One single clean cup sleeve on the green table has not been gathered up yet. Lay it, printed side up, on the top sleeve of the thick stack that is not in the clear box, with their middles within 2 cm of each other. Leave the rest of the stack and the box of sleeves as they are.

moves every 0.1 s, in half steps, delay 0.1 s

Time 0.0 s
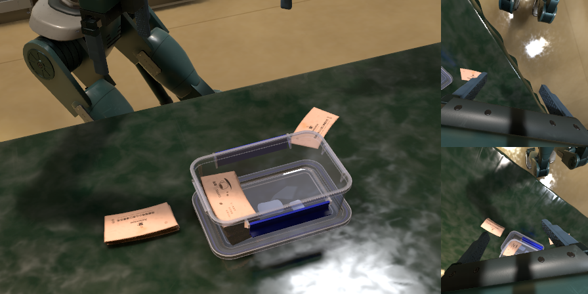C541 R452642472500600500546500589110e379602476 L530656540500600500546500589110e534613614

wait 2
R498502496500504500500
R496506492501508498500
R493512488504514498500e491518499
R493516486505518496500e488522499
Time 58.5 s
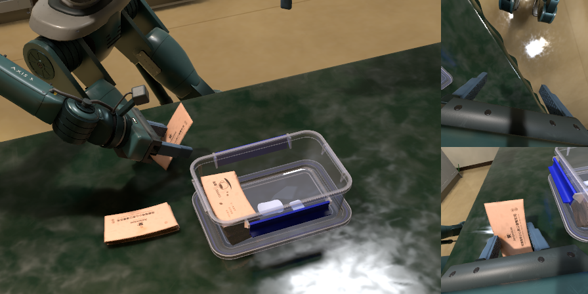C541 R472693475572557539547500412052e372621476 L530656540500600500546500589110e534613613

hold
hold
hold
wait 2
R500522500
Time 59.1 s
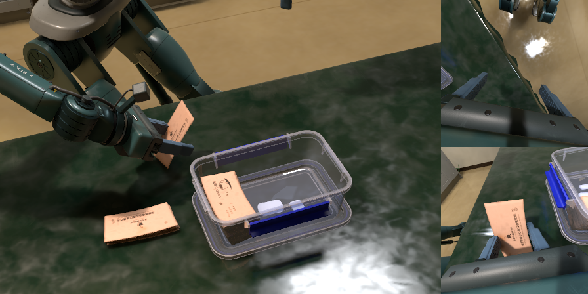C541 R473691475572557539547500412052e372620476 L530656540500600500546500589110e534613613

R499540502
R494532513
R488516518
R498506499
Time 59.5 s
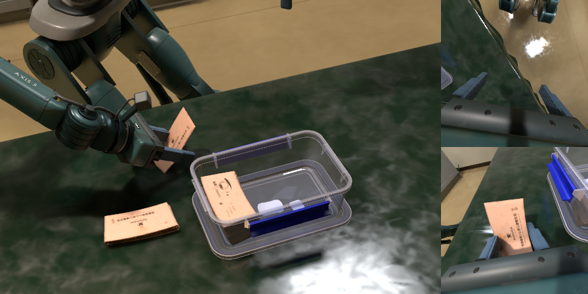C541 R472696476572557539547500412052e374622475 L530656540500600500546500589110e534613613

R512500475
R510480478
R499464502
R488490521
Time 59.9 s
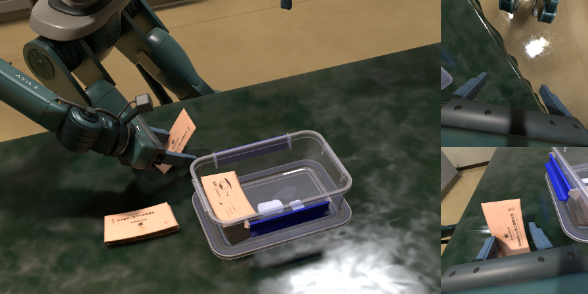C541 R473694474572558539547500412069e373621475 L530656540500600500546500589110e534613613

R488524525
R497512505
R507482483
R510476482
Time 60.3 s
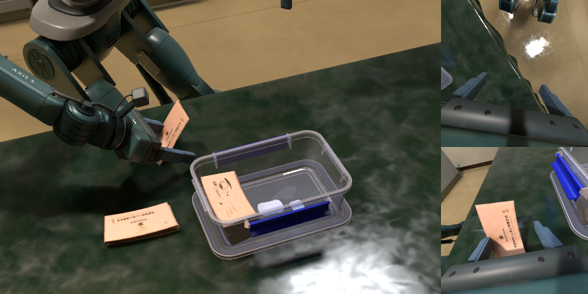C541 R471695477572557539547500412080e373621476 L530656540500600500546500589110e534613613

R505490493
hold
hold
R503516495
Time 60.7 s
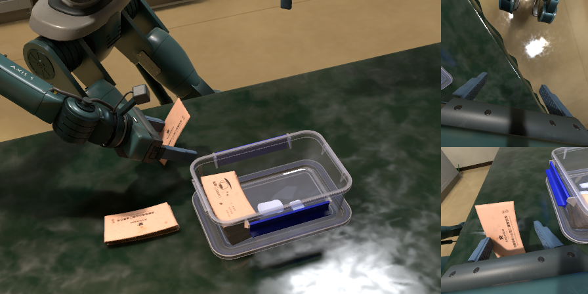C541 R472692475572557539547500412080e373621476 L530656540500600500546500589110e534613613

R505530493
R497528508
R485518521
R481508531
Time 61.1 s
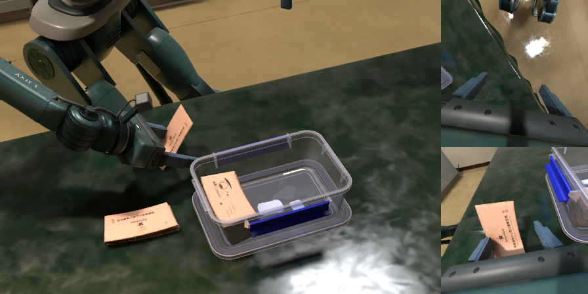C541 R473696474572557539547500412080e374623475 L530656540500600500546500589110e534613613

R483500529
R487484523
R491470513
R497474505
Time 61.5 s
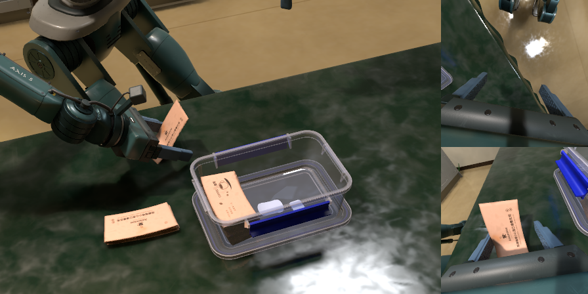C541 R469695480572558539547500412080e371618477 L530656540500600500546500589110e534613613

hold
hold
hold
R500500500495500511506
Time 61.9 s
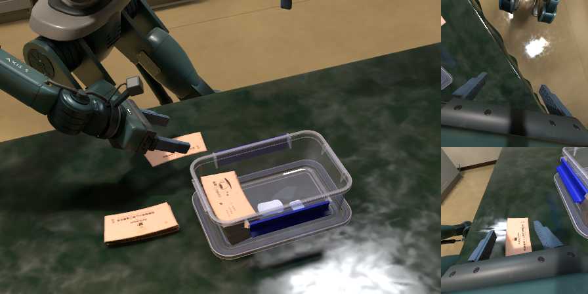C541 R469692481572557539547500412080e370617477 L530656540500600500546500589110e534613613

R501500498489502524500
R501502498482504534500
R500502500480504540500
R500504500478506546500
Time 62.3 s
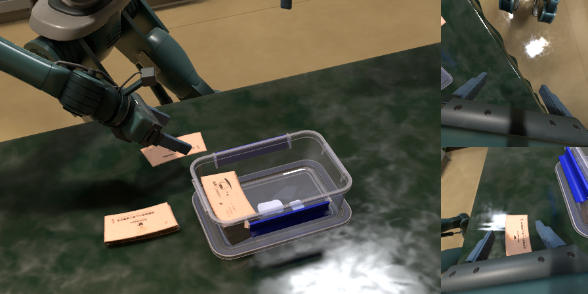C541 R469693481557576530546501411086e372616476 L530656540500600500546500589110e534613613

R499506497476508549500
R498508492475508551500
R498510492475508551500
R497508493478508546500e564580481
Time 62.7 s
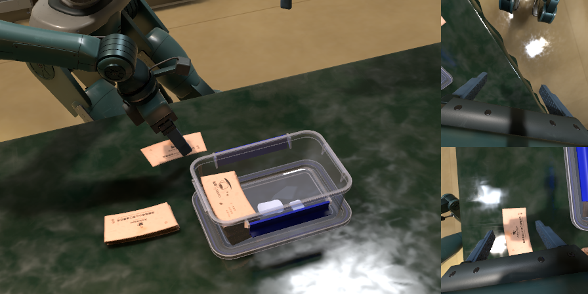C541 R469694480531594515542501409086e377624474 L530656540500600500546500589110e534613613

R496508495482508541500
R497504498485504533500
R497506501490502525500
R497502501494502515500
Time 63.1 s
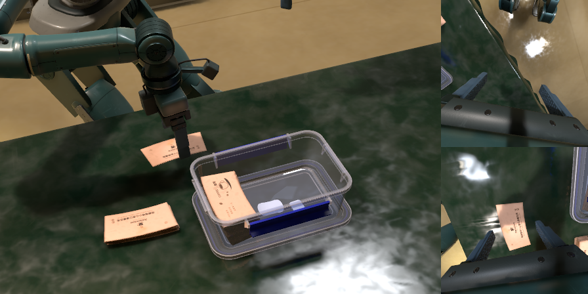C541 R468695479503600501538500407086e392640470 L530656540500600500546500589110e534613613

hold
hold
hold
R498504499
R497508498
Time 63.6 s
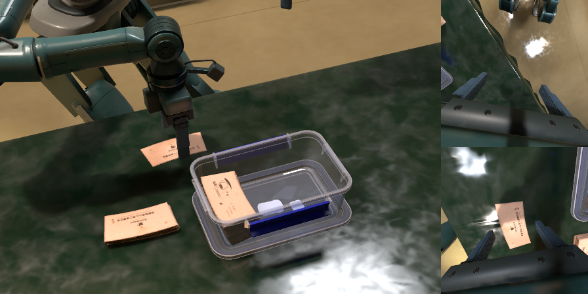C541 R468695479500600500537500407086e393641470 L530656540500600500546500589110e534613613

R497512498
R497512498
R496512499
R497512501
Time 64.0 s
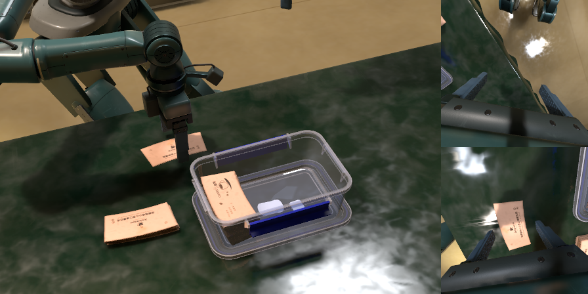C541 R468697479500600500537500407086e393641470 L530656540500600500546500589110e534613613

R500512500
R502510501
R500510500
R500512500
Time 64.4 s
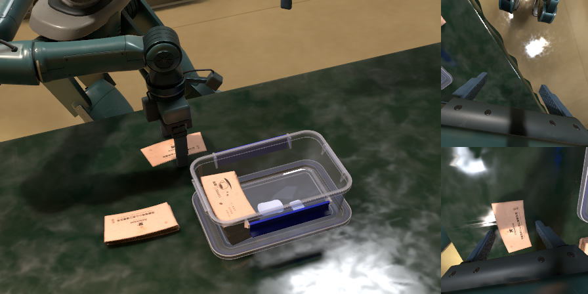C541 R467700479500600500537500407086e392641470 L530656540500600500546500589110e534613613

R500500500
hold
hold
hold
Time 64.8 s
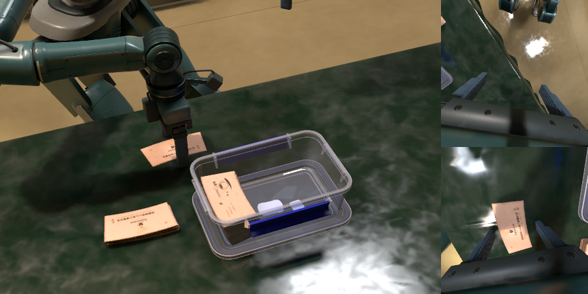C541 R467700479500600500537500407086e392642470 L530656540500600500546500589110e534613613

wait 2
R500508500
R500514500500500500497
hold
R498516499500500500497
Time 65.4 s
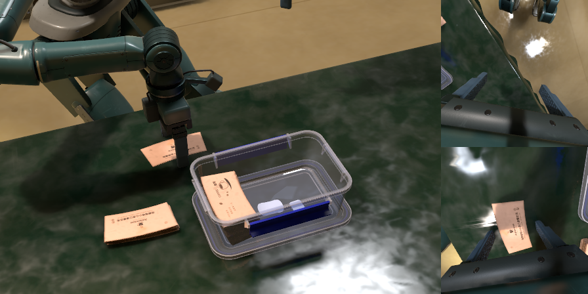C541 R467700479500600500537500407084e392642470 L530656540500600500546500589110e534613613

R498516499500500500497
R498516499499500502497
hold
R498514499499500502497
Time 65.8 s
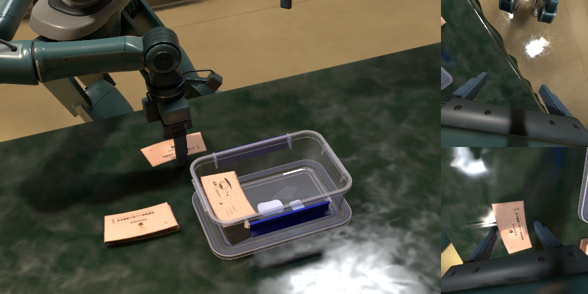C541 R467700479501600500537500407079e392642470 L530656540500600500546500589110e534613613

hold
R498516499500500500497
hold
R498516499499500502497
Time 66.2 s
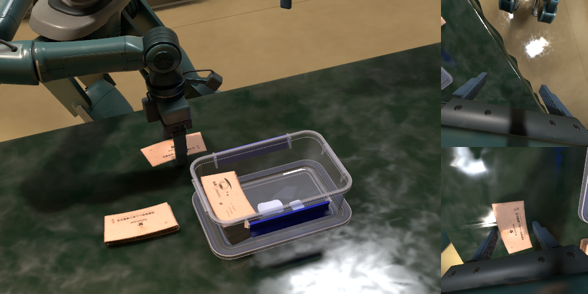C541 R467700479501600500537500407074e392641470 L530656540500600500546500589110e534613613

hold
R499516497499500502497
hold
R498516499500500500497
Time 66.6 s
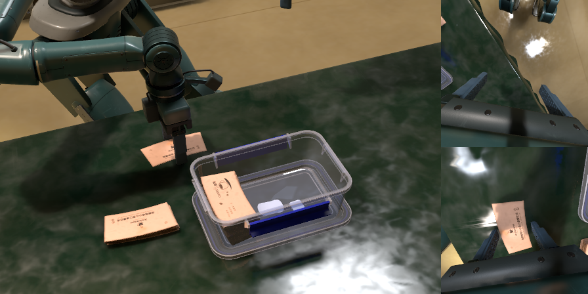C541 R467700479501600500537500407068e392642470 L530656540500600500546500589110e534613613

hold
R497516501499500502497
hold
R498516499499500502497
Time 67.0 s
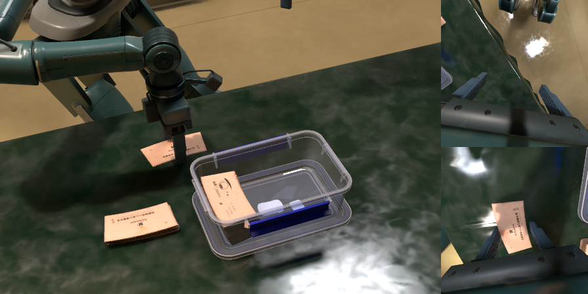C541 R467700479501600500537500407062e392641470 L530656540500600500546500589110e534613613

hold
R498516499499500502497
hold
hold
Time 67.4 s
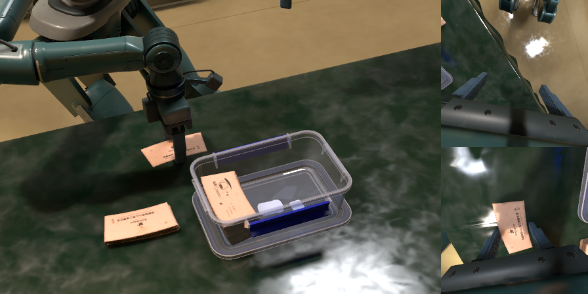C541 R467700479501600500537500407060e392642470 L530656540500600500546500589110e534613613

R498504499
R498494499
R495476494500502500500
R490458483500504500500
R471454461500506500500
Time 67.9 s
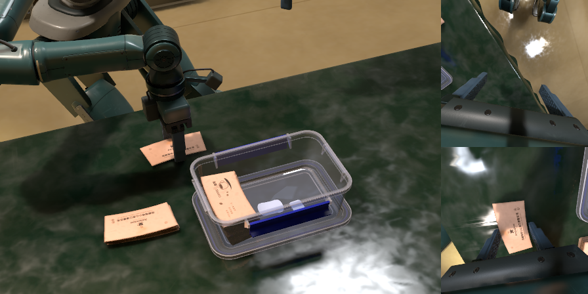C541 R467698478500600500537500407060e392641470 L530656540500600500546500589110e534613613

R452460436500506500500
R442472422502508501500
R442484415500508500500
R454494408500508500500
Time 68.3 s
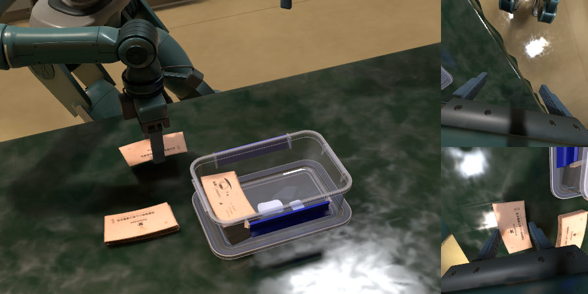C541 R457689464500600500532501405060e381628472 L530656540500600500546500589110e534613614

R466498404500506500500
R486504413500506500500
R504510427497506501500
R513516449497504501500
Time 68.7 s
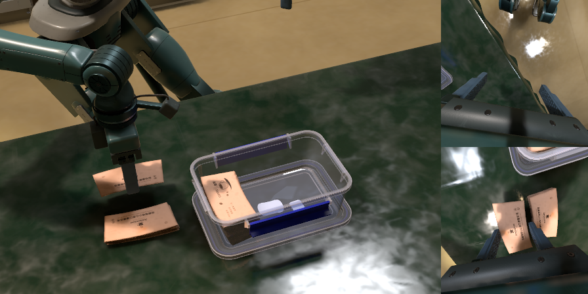C541 R451689447500600501527501404060e380628472 L530656540500600500546500589110e534613614

R514518469
R507512486500502500500
R503504495
hold
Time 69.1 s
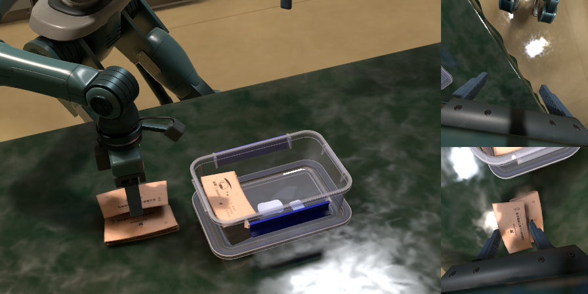C541 R453692439500600501525501403060e385633471 L530656540500600500546500589110e534613613

hold
hold
R501502496
R503502492
R504504491
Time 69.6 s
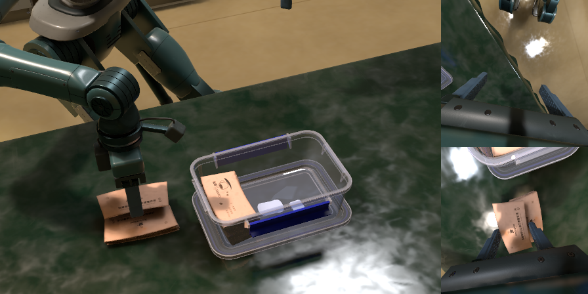C541 R453692438500600500525500403060e386633471 L530656540500600500546500589110e534613613

R504504491
R502502489
R503502488
R503504488
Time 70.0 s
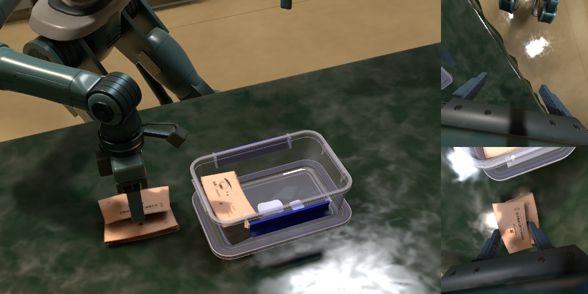C541 R454693436500600501525501403060e387635470 L530656540500600500546500589110e534613613

R503504488
R504502491
R504502491
R504504491
